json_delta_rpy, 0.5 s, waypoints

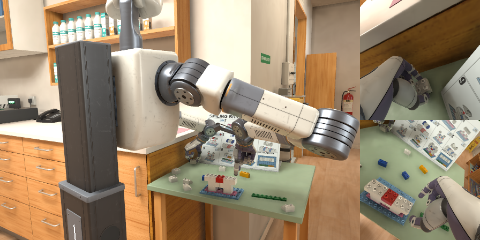R 414 -158 109, -5 14 -99, 94 34 0, 30, tips 15 16 124, 15 77 125, 6 44 71, -10 41 62, -22 40 55. L 630 241 27, 16 7 -99, 40 -92 0, 18, tips 15 -23 124, 15 -67 126, 6 -43 74, -10 -40 66, -22 -39 60. Base. Camera -473 -663 447, 74 66 -14, 67 -74 -3

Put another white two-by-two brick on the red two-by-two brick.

{"right": {"position": {"x": 51.7, "y": -50.9, "z": 14.1}, "rotation": {"roll": 0.7, "pitch": 0.2, "yaw": 30.1}, "grip": 0.30, "thumb": {"thumb_x": 0.1, "thumb_y": -0.5, "thumb_z": 0.0}, "index": {"index_x": 0.1, "index_y": -0.3, "index_z": 0.0}, "middle": {"middle_x": 0.1, "middle_y": -0.9, "middle_z": 3.0}, "ring": {"ring_x": 0.0, "ring_y": 0.0, "ring_z": 2.7}, "little": {"little_x": 0.2, "little_y": -0.1, "little_z": 3.3}}, "left": {"position": {"x": -56.5, "y": -80.0, "z": 57.7}, "rotation": {"roll": 0.0, "pitch": -0.3, "yaw": -24.1}, "grip": 0.01, "thumb": {"thumb_x": 5.1, "thumb_y": -45.6, "thumb_z": -20.4}, "index": {"index_x": 8.4, "index_y": 42.9, "index_z": -23.6}, "middle": {"middle_x": 0.1, "middle_y": -0.1, "middle_z": -5.6}, "ring": {"ring_x": 0.0, "ring_y": 0.0, "ring_z": -4.6}, "little": {"little_x": 1.2, "little_y": -1.4, "little_z": -4.7}}, "base": {"forward": -0.1, "left": 0.0, "turn_left": 0.0}}
